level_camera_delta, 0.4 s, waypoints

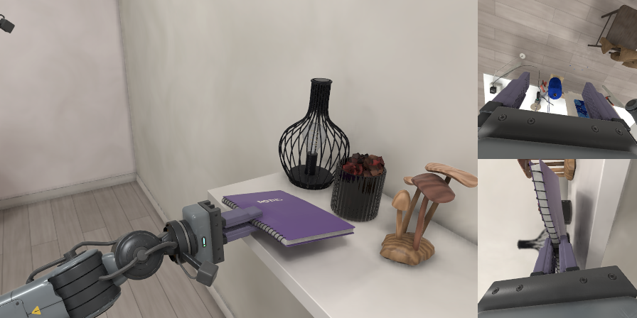R 34 367 544, 87 1 50, 8 99 -15, 13. L -602 216 847, 2 100 0, 59 -2 -80, 94. Base. Camera 1561, 1 42 91, 100 -2 0

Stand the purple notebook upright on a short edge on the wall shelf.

R501467500471500481487 L500500500 B500500500
